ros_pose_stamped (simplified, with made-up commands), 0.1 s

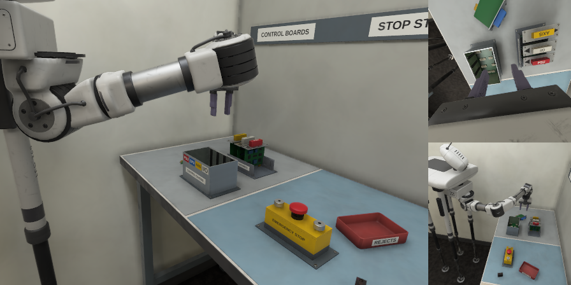R 675 274 228, -2 -1 -100, 94 34 -2, 49. Base. Camera 383 -584 399, 29 91 -30, 96 -29 3
pose: {position: {x: 0.6750, y: 0.2738, z: 0.2279}, orientation: {x: -0.573, y: -0.820, z: 0.010, w: 0.006}}
gripper: {position: 0.0494}
base: {forward: 0.0000, left: 0.0000, turn_left: 0.000}

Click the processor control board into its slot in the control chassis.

pose: {position: {x: 0.6731, y: 0.2973, z: 0.2187}, orientation: {x: -0.734, y: -0.679, z: 0.016, w: 0.009}}
gripper: {position: 0.0678}
